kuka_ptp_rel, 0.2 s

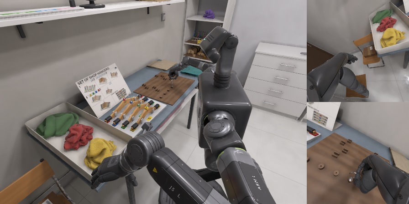R joints 137 113 -125 59 103 -59 -29, 261 -758 95, 9 21 -97, 92 -40 0, 0, tips 18 38 107, 19 53 109, 6 43 74, -10 40 66, -21 39 60. L joints 66 101 -42 131 86 -71 36, 354 381 295, 0 0 -100, -100 0 0, 96, tips 15 12 123, 21 -106 124, 4 -106 125, -13 -107 122, -28 -104 102. Torso joints 251. Base. Camera 186 653 806, 15 -81 -57, -98 -18 0

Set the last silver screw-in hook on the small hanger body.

R: GRIP(0.4)
R: SET_thumb({thumb_x -0.1, thumb_y -0.8, thumb_z -1.6})
R: SET_index({index_x 1.0, index_y -2.5, index_z -2.4})
